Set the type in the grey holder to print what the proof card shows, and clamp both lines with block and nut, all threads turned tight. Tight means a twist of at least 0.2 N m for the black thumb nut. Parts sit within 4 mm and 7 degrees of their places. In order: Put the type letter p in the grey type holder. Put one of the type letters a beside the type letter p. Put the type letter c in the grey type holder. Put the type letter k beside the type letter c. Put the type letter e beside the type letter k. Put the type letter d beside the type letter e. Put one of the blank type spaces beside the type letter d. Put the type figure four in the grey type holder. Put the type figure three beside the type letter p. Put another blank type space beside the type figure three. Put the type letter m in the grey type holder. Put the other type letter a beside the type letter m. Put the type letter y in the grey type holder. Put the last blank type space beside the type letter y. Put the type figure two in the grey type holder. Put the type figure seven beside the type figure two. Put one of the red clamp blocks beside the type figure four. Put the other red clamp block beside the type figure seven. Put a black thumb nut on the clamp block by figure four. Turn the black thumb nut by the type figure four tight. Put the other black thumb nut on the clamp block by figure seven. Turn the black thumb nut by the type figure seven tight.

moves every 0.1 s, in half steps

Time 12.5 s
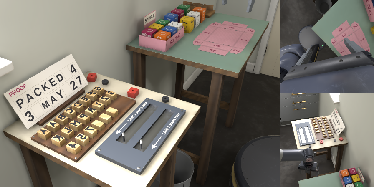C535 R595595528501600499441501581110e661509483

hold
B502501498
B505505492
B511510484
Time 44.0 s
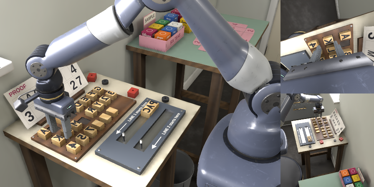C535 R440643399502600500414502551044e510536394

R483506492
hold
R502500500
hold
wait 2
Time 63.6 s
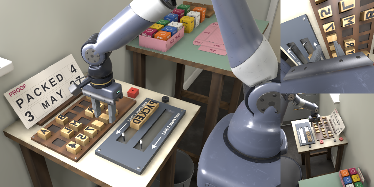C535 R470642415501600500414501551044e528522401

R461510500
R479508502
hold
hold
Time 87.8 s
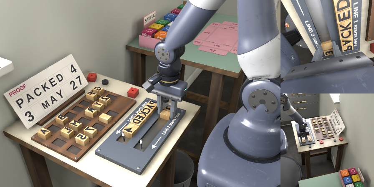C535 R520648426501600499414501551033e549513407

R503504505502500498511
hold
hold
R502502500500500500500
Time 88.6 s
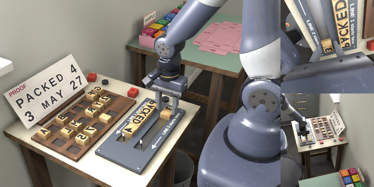C535 R520644427501600500414501551044e553511405

R445478490
R423492488
R409496485
R401498483
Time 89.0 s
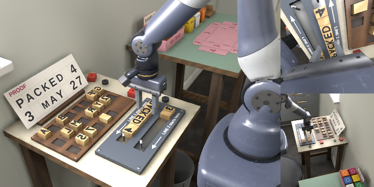C535 R501641424501600500414501551044e547513403

R401498483
R401500483
R403500484
R405498484
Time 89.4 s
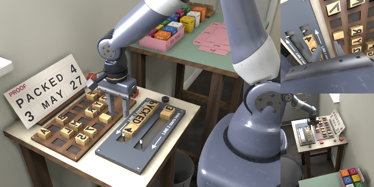C535 R479641420502600500414501551044e534519403

R404498482
R404498482
R405500484
R417504486
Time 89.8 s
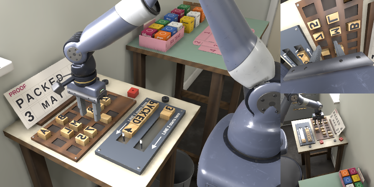C535 R458642416502600500414501551044e521526402

R431508489
R455510492
R473510494
R488504498
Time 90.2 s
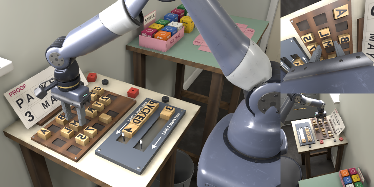C535 R448644414502600500414501551044e514533401

hold
hold
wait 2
R502512500
R502524500
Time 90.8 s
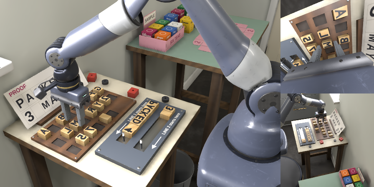C535 R448645414501600500414501551044e513534402

R502522500
R502512500
hold
hold
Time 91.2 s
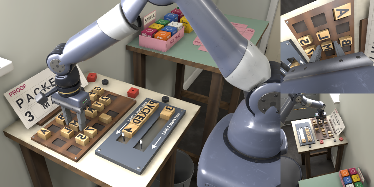C535 R448649414501600500414501551044e511535402

R502498500500500502481
hold
R502498500500500500500
hold
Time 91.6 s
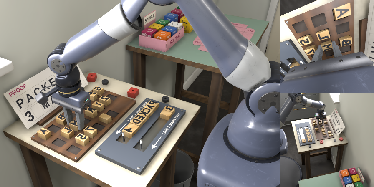C535 R448649414501600500414501551033e512535402

hold
hold
R504474501500500500490
R508454502
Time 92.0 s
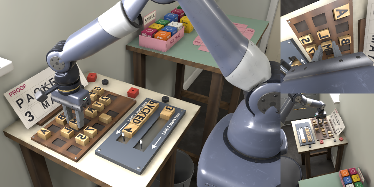C535 R448645414501600500414501551033e512534402

R532456505
R562474507
R586486508
R602494510
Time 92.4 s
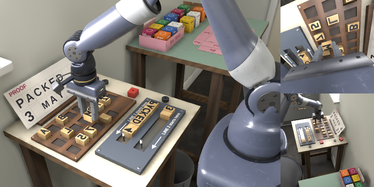C535 R463640416500600500414500551033e522526401

R610498511
R612500512
R611500509
R611500509
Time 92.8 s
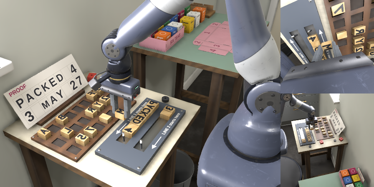C535 R484640418500600500414500551033e536517402

R610500511
R608500511
R598502509
R584504508
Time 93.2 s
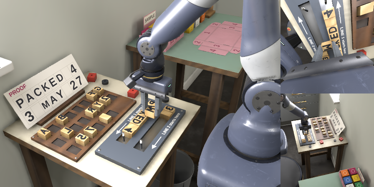C535 R509641420500600500414500551033e550511401

R562508507
R540512504
R520520502
R506526501
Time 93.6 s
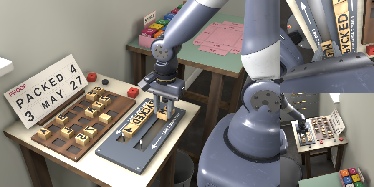C535 R517643421501600500414501551033e553511402

R500522502
R502514502
R499508504
hold
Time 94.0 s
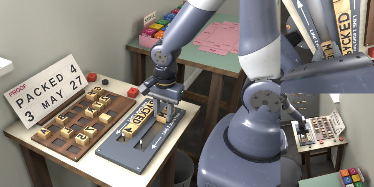C535 R517647421501600500414501551033e549512404

R502502502
R506502501
R506506501
R503510503
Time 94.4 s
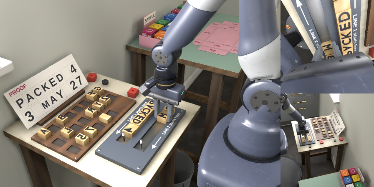C535 R517648421500600500414500551033e549512404

R503510503
hold
R503506503
hold
R503506503500500498511
hold
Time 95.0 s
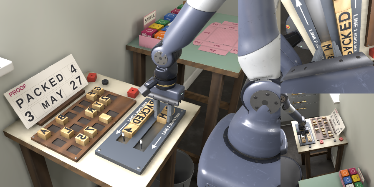C535 R517648421500600500414500551033e548513405

hold
hold
R502496500
R502478500
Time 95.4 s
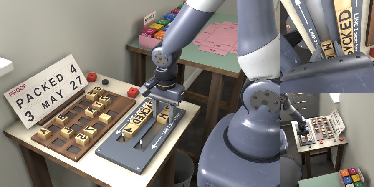C535 R517648422501600500414501551044e548513405

R496458499
R474462497
R449478491
R425492486
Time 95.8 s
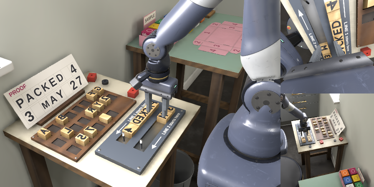C535 R511642421501600500414501551044e551511401

R409496485
R405498484
R403498484
R403500484
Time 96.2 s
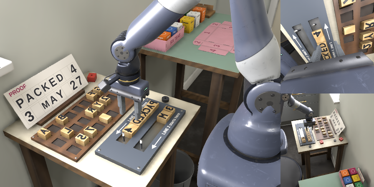C535 R488641417502600500414501551044e539516401

R406500482
R406498482
R405498484
R405498484500500502500
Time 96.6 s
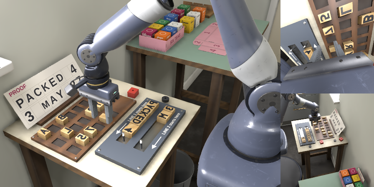C535 R467641413502600500414501551044e527522400

R405498484
R407498484
R406500482
R406498482
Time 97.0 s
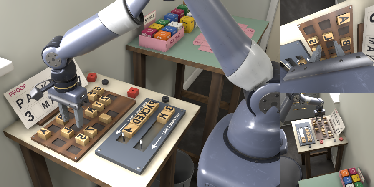C535 R445641409502600500414501551044e514532399

R410500483
R419504487
R433508488
R455508492
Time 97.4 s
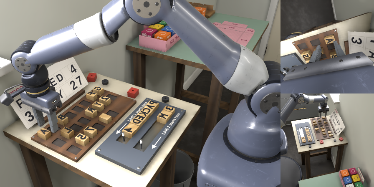C535 R428643406502600500414501551044e503544397

R474508497
R490504498
hold
hold
hold
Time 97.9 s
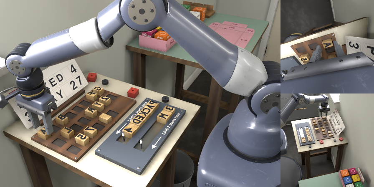C535 R426644405501600500414501551044e501547397

hold
R502510502
R500522502
R500522502
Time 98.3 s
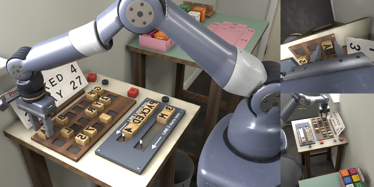C535 R426647405501600500414501551044e500549397

R502512500
hold
hold
R502498500500500502481
hold
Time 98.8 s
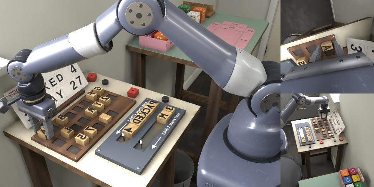C535 R426649405501600500414501551043e500549397

hold
hold
hold
hold
R504474501
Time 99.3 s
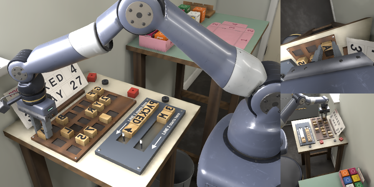C535 R426649405500600500414500551033e500549397

R508452502
R530456504
R558474508
R583486512
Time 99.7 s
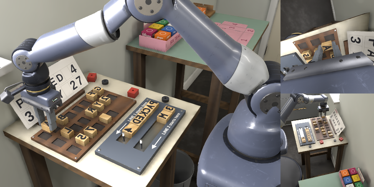C535 R432641406500600500414500551033e506541398

R599494513
R606496512
R606498512500500498500
R604498512
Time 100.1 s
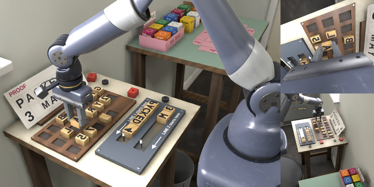C535 R454640409500600500414500551033e519528399

R604500512
R606500512
R604498512
R604498512
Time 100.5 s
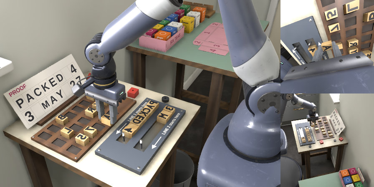C535 R477640411500600500414500551033e532519399

R606500512
R606500512
R602500511
R594502512
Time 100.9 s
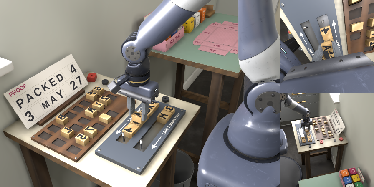C535 R500640414500600500414500551033e546512399

R579506511
R558508506
R536510504
R518518502
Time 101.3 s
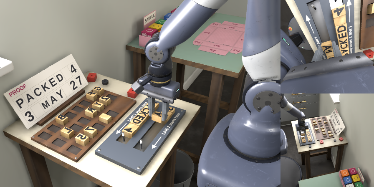C535 R512642415500600500414500551033e553511399

R506526501
R502524502
R501516504
R499508504
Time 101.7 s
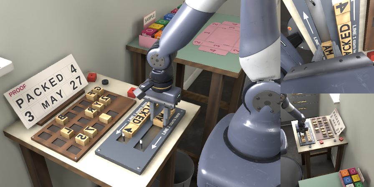C535 R514646416501600500414501551033e548512401

R499504504
R502502502
R506502501
R506506501
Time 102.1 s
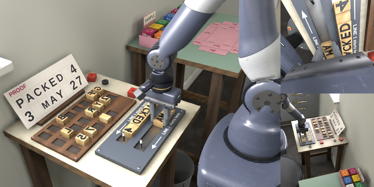C535 R514648416501600500414501551033e547513402

R502510502
R502508502
hold
R502506502
hold
R502506502500500500511
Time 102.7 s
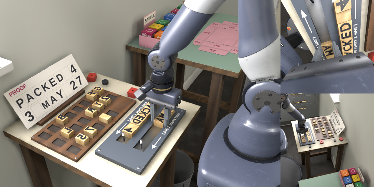C535 R514648417500600500414500551033e547513402

hold
hold
hold
R502496500
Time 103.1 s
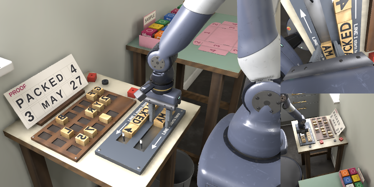C535 R514649417500600500414500551044e546513403

R502478500
R498458502
R478462510
R455478521
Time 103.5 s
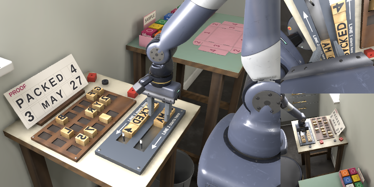C535 R512642418500600500414500551044e552511400

R435492529
R423496533
R419498536
R418500538
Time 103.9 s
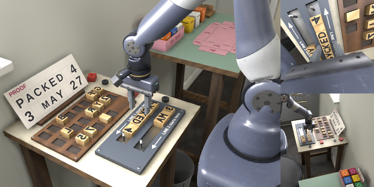C535 R498641424501600500414501551044e542515404

R417500535
R417498535
R419498536
R421500534
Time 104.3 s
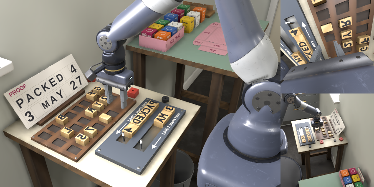C535 R477641432501600500414501551044e531522409

R430504530
R441508526
R461510518
R479508510
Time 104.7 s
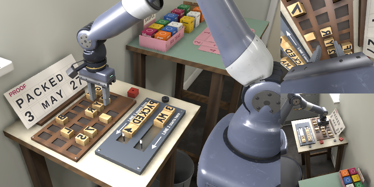C535 R464643438501600500414501551044e522528413

R491504504
hold
hold
hold
hold
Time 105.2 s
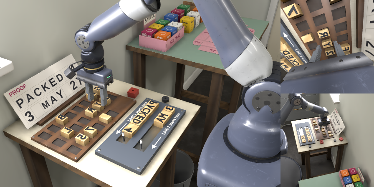C535 R463644438501600500414501551044e521529413

R502512500
R500524498
R502522498
R502512500
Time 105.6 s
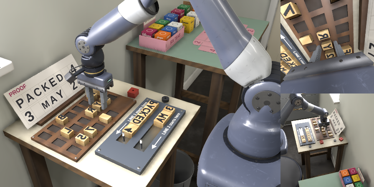C535 R463648438501600500414501551044e519531414

hold
hold
R502498500500500500481
hold
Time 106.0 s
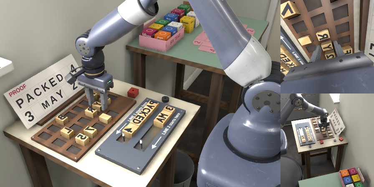C535 R463648438501600500414501551044e519532414

hold
hold
hold
hold
R502476498
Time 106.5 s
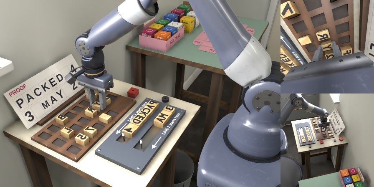C535 R463648438501600500414501551033e519532414

R507454497
R528456485
R551474472
R572486460
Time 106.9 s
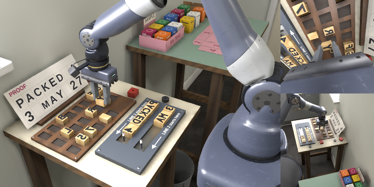C535 R468641435500600500414500551033e526525411

R588494451
R595498447
R595500447
R593500448
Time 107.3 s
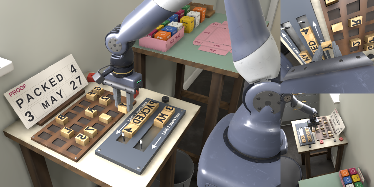C535 R486640426500600500414500551033e539516404

R590500450
R583502454
R572506460
R553508470
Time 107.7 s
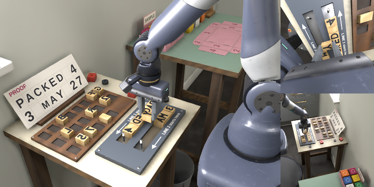C535 R506641414500600500414500551033e550511398

R535510481
R516518491
R504526499
R502524502
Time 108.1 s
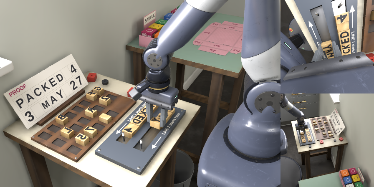C535 R511645411501600500414501551033e549512398

R502516502
R501508504
hold
R502500502
